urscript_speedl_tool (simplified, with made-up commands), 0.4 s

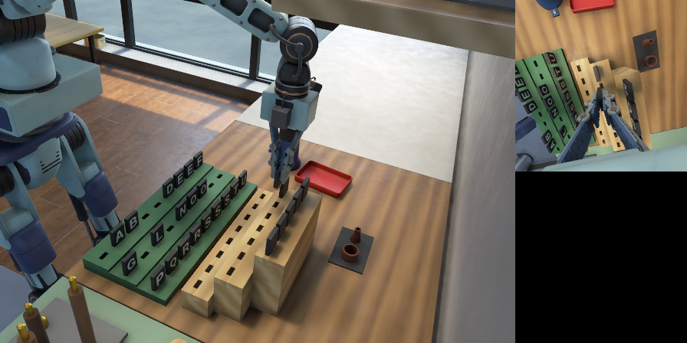R 87 517 735, -1 100 1, 91 1 -42, 8. Base. Camera 714, 4 58 81, 100 -7 0

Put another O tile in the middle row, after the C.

speedl(in_tool([0.001, 0.002, 0.097, 0.00, 0.00, 0.00]), a=5)
rq_move(255)
set_base([0.000, 0.000, 0.000])
